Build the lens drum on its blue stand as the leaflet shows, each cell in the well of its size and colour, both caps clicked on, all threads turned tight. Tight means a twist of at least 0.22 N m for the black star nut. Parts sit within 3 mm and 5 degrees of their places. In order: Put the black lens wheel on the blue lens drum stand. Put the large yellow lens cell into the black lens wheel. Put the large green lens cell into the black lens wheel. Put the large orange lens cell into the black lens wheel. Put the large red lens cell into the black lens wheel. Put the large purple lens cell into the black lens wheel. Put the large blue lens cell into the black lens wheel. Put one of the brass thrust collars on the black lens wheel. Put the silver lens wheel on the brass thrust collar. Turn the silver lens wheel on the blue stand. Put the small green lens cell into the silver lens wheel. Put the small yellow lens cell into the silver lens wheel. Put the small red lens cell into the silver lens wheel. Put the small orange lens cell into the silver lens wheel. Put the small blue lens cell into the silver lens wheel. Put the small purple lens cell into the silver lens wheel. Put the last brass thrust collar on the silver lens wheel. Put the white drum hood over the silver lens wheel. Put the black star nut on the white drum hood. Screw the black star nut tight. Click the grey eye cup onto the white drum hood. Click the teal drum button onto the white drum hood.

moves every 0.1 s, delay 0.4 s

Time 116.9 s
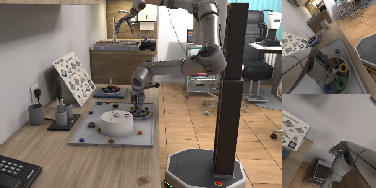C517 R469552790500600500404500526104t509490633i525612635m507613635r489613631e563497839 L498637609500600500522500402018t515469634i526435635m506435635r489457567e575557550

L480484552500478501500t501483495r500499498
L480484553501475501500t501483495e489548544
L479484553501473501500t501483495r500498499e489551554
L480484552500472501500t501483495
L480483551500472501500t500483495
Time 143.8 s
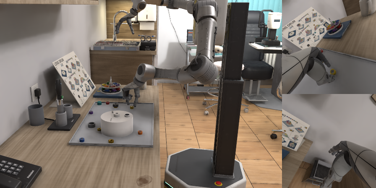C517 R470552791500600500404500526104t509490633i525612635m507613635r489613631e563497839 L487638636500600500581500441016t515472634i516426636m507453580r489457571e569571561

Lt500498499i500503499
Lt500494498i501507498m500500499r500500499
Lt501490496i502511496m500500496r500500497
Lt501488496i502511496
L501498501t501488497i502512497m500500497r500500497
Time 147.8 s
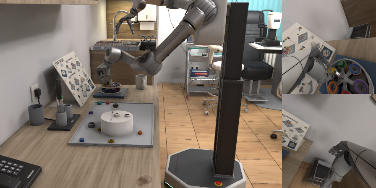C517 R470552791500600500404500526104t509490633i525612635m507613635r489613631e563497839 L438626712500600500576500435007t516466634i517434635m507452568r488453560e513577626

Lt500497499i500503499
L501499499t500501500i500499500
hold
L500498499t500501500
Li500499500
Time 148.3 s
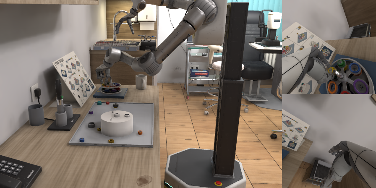C517 R470552791500600500404500526104t509490633i525612635m507613635r489613631e563497839 L438627712500600500576500435007t516466634i517434635m507452568r488453560e513577626

L501498499t500503500i500497500
Lt499504500i499496500
Lt500502500
Li500499500
hold
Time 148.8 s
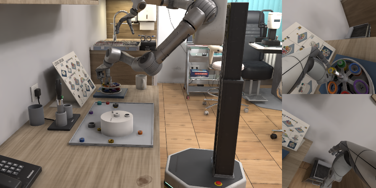C517 R470552791500600500404500526104t509490633i525612635m507613635r489613631e563497839 L438627712500600500576500435010t515468634i517432636m507452568r488453560e513577626

L501499498
hold
L501499498
hold
hold
L501488498
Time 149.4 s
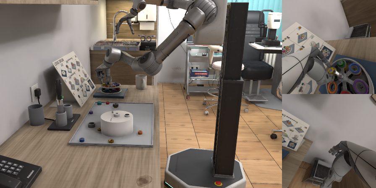C517 R470552791500600500404500526104t509490633i525612635m507613635r489613631e563497839 L439627711500600500576500435014t515471634i516429636m507452568r488453560e513577626

L501478496t500501500i500499500m500500501r500500501
L502476488t500502500i500498500m500500502r500502505
L504483478500499500500m500501507r500501505e497494480
L506493467500497499500m500500506r501501506
L508502458500495499500m500500503r501501506
L509509452500493499500m500502504
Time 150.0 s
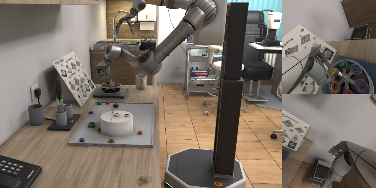C517 R470552791500600500404500526104t509490633i525612635m507613635r489613631e563497839 L439621710499600500576501435015t515471634i517428636m507452568r488454561e513577624

L509511448500492500500m500502504r500501503
L509512447500491500500m500501504r500501502
L509512447500491500500
L509511447500491499500m500499502
L509512447500492499500
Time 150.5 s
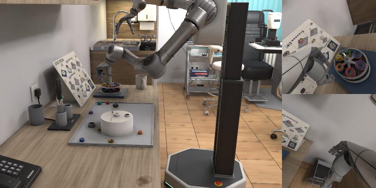C517 R470552791500600500404500526104t509490633i525612635m507613635r489613631e563497839 L442620694500600500580500440016t515472634i517426636m507453575r489456569e518577609

L508513452500495500500
L508514459499497500500
L505515471
L503516483
L502511493500500500500
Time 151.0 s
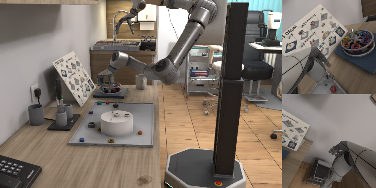C517 R470552791500600500404500526104t509490633i525612635m507613635r489613631e563497839 L448627664500600500589500455016t515472634i517426636m507453580r489457571e532580592

hold
hold
hold
hold
hold
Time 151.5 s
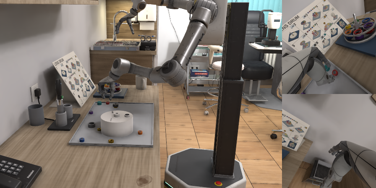C517 R469552791500600500404500526104t509490633i525612635m507613635r489613631e563497839 L450634654500600500590500456016t515472634i517426636m507453580r489457571e539580584

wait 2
L501505501
L502511501
L502514501
L502512500t500498500i499502500
L501509499t501495500i500506500
L501505499
Lt501496500i501507500
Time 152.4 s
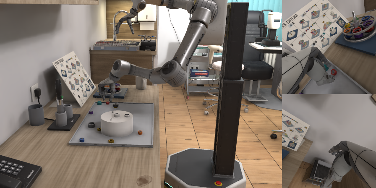C517 R470552791500600500404500526104t509490633i525612635m507613635r489613631e563497839 L450636654500600500590500456016t515472634i517426636m507453580r489457571e540581585

Lt501496500i501506500
Li500502499
Lt500497499i500505498
Lt500493498i501509497m500500498r500499498
Lt501489496i502513496m500500496r500500497
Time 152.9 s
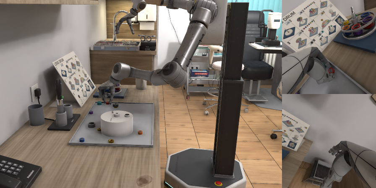C517 R470552791500600500404500526104t509490633i525612635m507613635r489613631e563497839 L450640654500600500590500456008t516468634i517433636m507453580r489457571e541583587

L501498500t501489497i502511497r500500497
L501491500t501488497i502511497m500500497r500500497
L501482502t501489497m500500497r500500497e492493496
L502475509t501489497m500500497r500500497
L503474518t501489497m500500497r500500497
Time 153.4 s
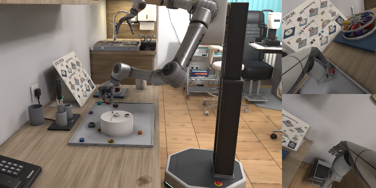C517 R470552791500600500404500526104t509490633i525612635m507613635r489613631e563497839 L450640654500600500590500456006t516467634i517435635m507453577r489457569e541583587

L504476532500499499500t501489497m500500497r500499497
L506481542500498498500
L507483548499497498500t501489497m500500497r500499498
L507483550499497498500
L507483550499497498500t501489497m500499497r500499498
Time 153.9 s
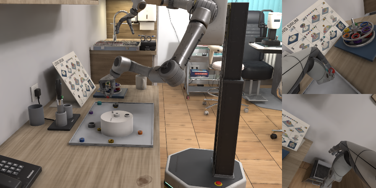C517 R470552791500600500404500526104t509490633i525612635m507613635r489613631e563497839 L451631660500600500590500456006t516467634i517435636m507453573r489456564e538581586

L507484549500497498500
L507487545500497499500
L506491538t501489497r499499499e488499534
L505500527e492499524
L503507517
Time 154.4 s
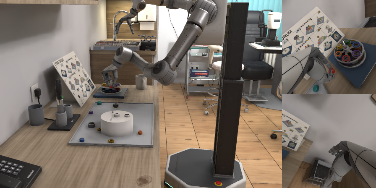C517 R469552791500600500404500526104t509490633i525612635m507613635r489613631e563497839 L453622685504600499592496461007t516467634i517435636m507452568r489455561e530585604

L502507507
hold
hold
hold
hold
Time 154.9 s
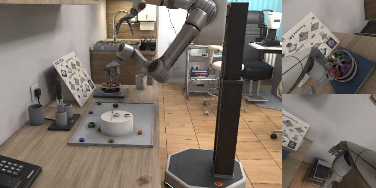C517 R470552791500600500404500526104t509490633i525612635m507613635r489613631e563497839 L455622700504600499593495463007t516467634i517435636m507452568r488454560e525586618

L501500498
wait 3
L501504498500500501500
L500508499500500502500
L500509499500500502500
L501508499
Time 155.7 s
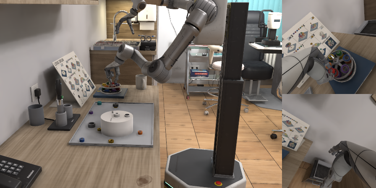C517 R470552791500600500404500526104t509490633i525612635m507613635r489613631e563497839 L455622700504600499593496463007t516467634i517435636m507452568r488454560e525586619

L501506498
L501504499
L501502500
L501501500
L500500498
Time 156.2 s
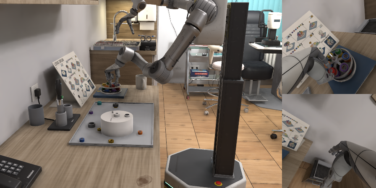C517 R470552791500600500404500526104t509490633i525612635m507613635r489613631e563497839 L455626700502600499593497463007t516467634i517435636m507452568r488454560e527587619

Lt501491498i501508498
Lt500497499i500503499
Lt500501500i500500499
L501499499i500499500
L501498499t500501500
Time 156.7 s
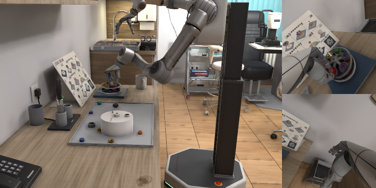C517 R470552791500600500404500526104t509490633i525612635m507613635r489613631e563497839 L454627700502600499593498463007t516467634i517435636m507452568r488454560e527588619

Lt500501500i500499500
Lt500503500i500498500
Lt500504500i500496500
Lt500502500i500497500
Li500497500m500501505r500502504
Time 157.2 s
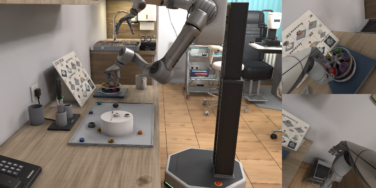C517 R470552791500600500404500526104t509490633i525612635m507613635r489613631e563497839 L455627700502600499593498463010t516468634i517432636m507452568r488454560e527588619

Li499499500m500502507r500501505
L501498499m500502508r500501507
L501489497m499500506r501501506
L502479494t500501500i500499499m499499504r501501505
L505478484500499500500m500500502r500501504
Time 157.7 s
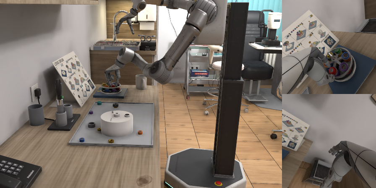C517 R470552791500600500404500526104t509490633i525612635m507613635r489613631e563497839 L454627700502600499593498463014t515471634i517428636m507453571r488455562e527588619

L510483472500498500500i500499500m500500502
L515490459501497500500
L519495451501495499500m500499501e521502460
L522500447501493499500m500499501e526502458
L523503447501492499500
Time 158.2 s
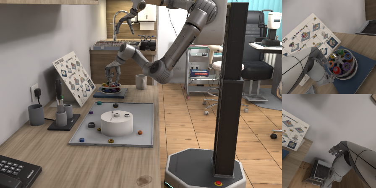C517 R470552791500600500404500526104t509490633i525612635m507613635r489613631e563497839 L455621698502600499593498463015t515472634i516427635m507453578r489456570e527587616

L524505448501491499500
L524505448501490499500
L525505447502490499500
L526505447502490500500
L526505448502489500500
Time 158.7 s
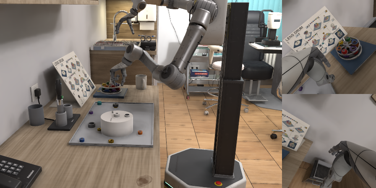C517 R470552791500600500404500526104t509490633i525612635m507613635r489613631e563497839 L466618674502600501596499473016t515472634i516426636m507453580r489457571e540588597

L525505448501488500500e543490469
L525505448501488500500
L525505448502488500500
L524505448502488500500
L523504448502488500500
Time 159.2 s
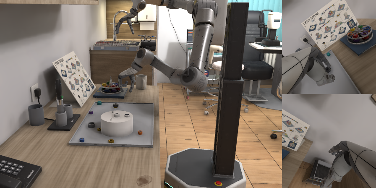C517 R470552791500600500404500526104t509490633i525612635m507613635r489613631e563497839 L480621646501600506600499492016t515472634i516426636m507453580r489457571e563587579

L522505448501489500500
L521505447501489500500
L520505446502489501500
L519504446502488501500e538478488
L516504445501489501500
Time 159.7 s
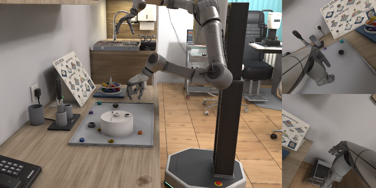C517 R470552791500600500404500526104t509490633i525612635m507613635r489613631e563497839 L492623622500600510599499512016t515472634i516426636m507453580r489457571e589579567

L513504445501490501500
L510505444501490501500
L506505444501491501500
L501505444500492501500
L496505444500493501500e499485490
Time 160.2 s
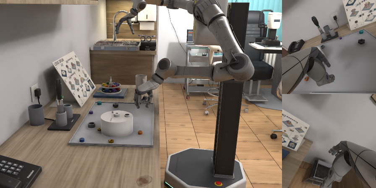C517 R470552791500600500404500526104t509490633i525612635m507613635r489613631e563497839 L503626595497599513595499531016t515472634i516426636m507453580r489457571e610568561

L490507449500494501500e491488490
L486509456e485493491
L487511468499498500500
L490511479
L495507491
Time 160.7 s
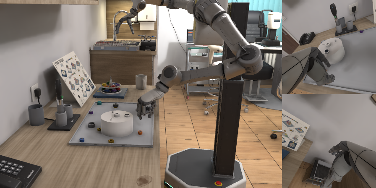C517 R470552791500600500404500526104t509490633i525612635m507613635r489613631e563497839 L505629563493599514589500546016t515472634i516426636m507453580r489457571e617559557

hold
hold
hold
hold
hold
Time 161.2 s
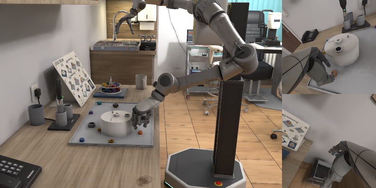C517 R469552790500600500404500526104t509490633i525612635m507613635r489613631e563497839 L500634551493599514588500548016t515472634i516426636m507453580r489457571e611557554

hold
L501500502
hold
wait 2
L500505500
L500511500
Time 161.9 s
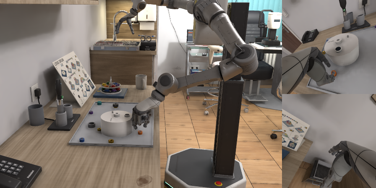C517 R469552790500600500404500526104t509490633i525612635m507613635r489613631e563497839 L501634551493599513588500548016t515472634i516426636m507453580r489457571e611558554

L500513500
L500511500t500499500i500502500
L501508500t501496500i500505500
L501505500i500505500
Lt500497501i500506500
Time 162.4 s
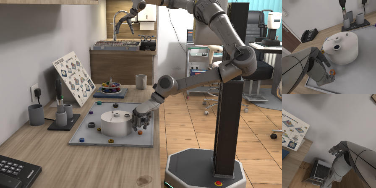C517 R470552790500600500404500526104t509490633i525612635m507613635r489613631e563497839 L500637552493599514588500548016t515472634i516426636m507453580r489457571e611560555

Lt500497501i500506500
L501499500t501496500i501506500
Lt500498499i500502499
Lt501494498i501506498m500500499r500500499
Lt501489497i501510497m500500496r500500497
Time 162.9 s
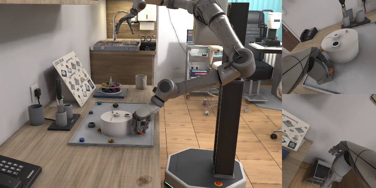C517 R470552790500600500404500526104t509490633i525612635m507613635r489613631e563497839 L500641551493599513588500548009t515468634i517432636m507453580r489457571e610562557

L501498501t501487496i502512496
L501490501t501488496m500500497r500500497
L502481503t501488497m500500497r500500497
L506472509t501488497m500500497r500500497
L510468518500501500500t501488497m500500497r500499497
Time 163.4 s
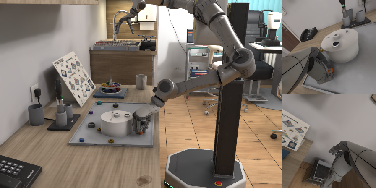C517 R469552790500600500404500526104t509490633i525612635m507613635r489613631e563497839 L500641551493599513588500548007t516467634i517435636m507453578r489456569e610562557

L512470531500503500500t501487497m500500497r500499497
L512476542501505500500t501488497m500500497r500499497e509493499
L509485550501507500500e503501501
L504490554500509500500t501488497m500500497r500499498e495508503
L498495555500510500500t501488497m500500497r500499498e487513504
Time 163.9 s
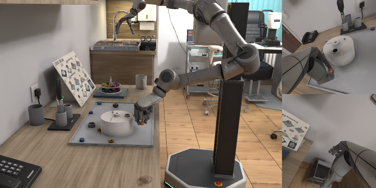C517 R469552790500600500404500526104t509490633i525612635m507613635r489613631e563497839 L502629556493599513588500547007t516467634i517435635m507452573r489456565e614558555

L493496555501510500500t501488497m500499497r500499498
L489497555501511499500t501488497r500499499
L487497554501512499500t501488497
L484497552500513500500t501488497
L482497551501513500500t501488497
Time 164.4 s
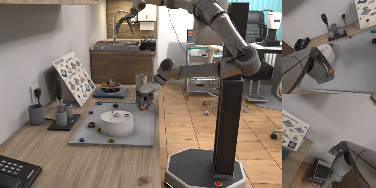C517 R470552791500600500404500526104t509490633i525612635m507613635r489613631e562497839 L504623580494599514593501536007t516467634i517435635m507452569r489454561e614560556

L480497551501513500500t501488497
L478497550501513500500t501488497
L477497550500514500500t501488497e450513511
L476496549501514500500t501488497e449510512
L476496549501514500500t501488497
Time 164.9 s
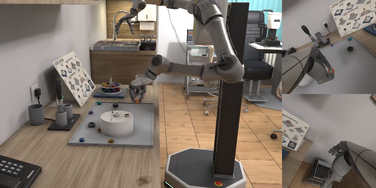C517 R469552791500600500404500526104t509490633i525612635m507613635r489613631e562497839 L494622610498599515599500514007t516467634i517435635m507451567r489454560e598569559

L475496548501514500500t501488497
L474497548501513500500t501488497
L474497548501513500500t501488497
L473497548500513501500t501488497
L473496548500512501500t501488497
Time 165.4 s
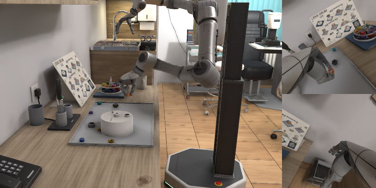C517 R469552791500600500404500526104t509490633i525612635m507613635r489613631e563497839 L480621635502599515599500489007t516467634i517435635m507451567r489454560e573576564

L474496548501511500500t501487497
L474496548501511500500
L474497548501511500500
L474497548501510501500
L475497549501508501500
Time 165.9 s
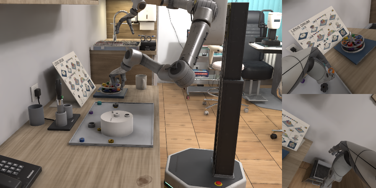C517 R469552791500600500404500526104t509490633i525612635m507613635r489613631e563497839 L466620660505599514594500467007t516467634i517435635m507451567r489454560e548580577

L476498549501507501500
L479500546501505501500
L482503540501503501500
L488507530
L493509520
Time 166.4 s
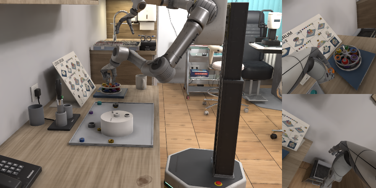C517 R469552791500600500404500526104t509490633i525612635m507613635r489613631e563497839 L451619685508599513587499451007t516466635i517434635m507451567r489454560e527579595

L497506509
L499502501500500500500
hold
hold
hold
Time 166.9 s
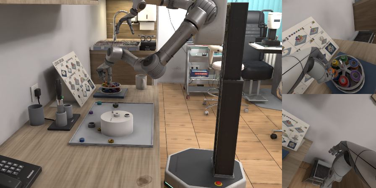C517 R470552791500600500404500526104t509490633i525612635m507613635r489613631e563497839 L443622701508599513585500447007t516466635i517434635m507451567r489454560e517578612

hold
hold
L501499498e498497498
hold
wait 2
L501504500499500500500
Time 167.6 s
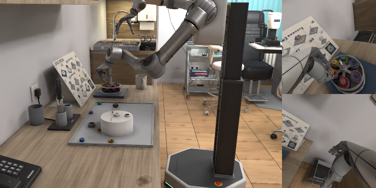C517 R470552791500600500404500526104t509490633i525612635m507613635r489613631e563497839 L443622701509599513585500447007t516466635i517434635m507451567r489454560e517578613

L500508500497500499500
L500509500
L500507500
L501506499
L501504499
L501502498
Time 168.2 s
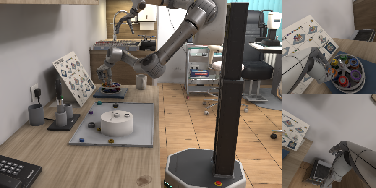C517 R470552791500600500404500526104t509490633i525612635m507613635r489613631e563497839 L443624701509599511585498447007t516466635i517434635m507451567r489454560e517578613

L500501498
L501500499
L502500500t501491497i501509497
Lt500497499i500503499
L500499499t500501500i500499500
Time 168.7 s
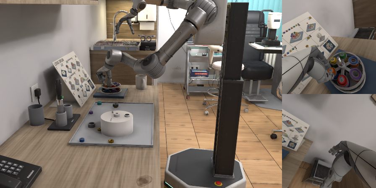C517 R470552791500600500404500526104t509490633i525612635m507613635r489613631e563497839 L443627701510599510585497447007t516466635i517434635m507451567r489454560e517578614

hold
L500498498i500499500
Lt500501500i500499500
L501498499t500503500i500497500
Lt499505500i499495500m500501503r500501503
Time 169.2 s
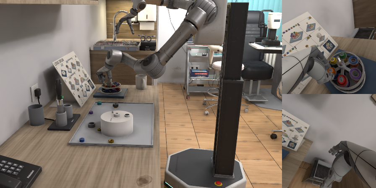C517 R470552791500600500404500526104t509490633i525612635m507613635r489613631e563497839 L443627701510599510585497447009t516468635i517434635m507451567r489454560e517579614

Lt500503500m500501505r500501506
L501497499t500501500i500498500m500501508r500501506
L501489497t500499500m499500505r500501506
L500480493m499499504r500501505
L499478483t500501500i500499500m500500502r500501504
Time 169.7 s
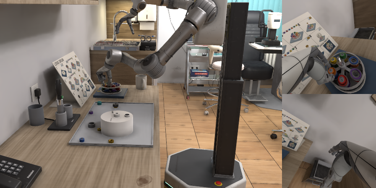C517 R470552791500600500404500526104t509490633i525612635m507613635r489613631e563497839 L443627701510599510585497447014t515471635i517430636m507452568r489454561e517578614

L499482471500499500500m500500502
L498490458499497500500m500500502
L497495449499496501500m500500502
L497499445498495501500m500500502
L497501444498495501500m500500502
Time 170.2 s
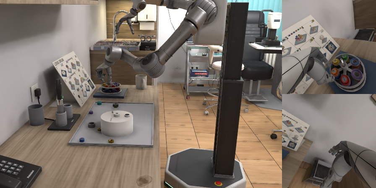C517 R470552791500600500404500526104t509490633i525612635m507613635r489613631e563497839 L443621698509599510585498447015t515472635i517427636m507452576r489456570e516577611

L497503445498494501500m500500502
L497503445497494501500e514491467
L497504444497493502500e514490469
L497504444497493502500e515491472
L498504445497493501500
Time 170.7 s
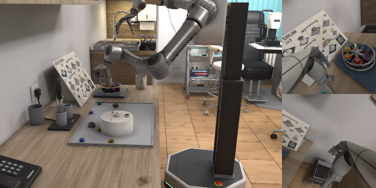C517 R470552791500600500404500526104t509490633i525612635m507613635r489613631e563497839 L442619673507599509589498453017t515473635i517426636m507453579r489456571e523574593

L497503446497492501500
L497503445496492502500
L497503445496492502500
L497504445496492502500
L497504446496491501500
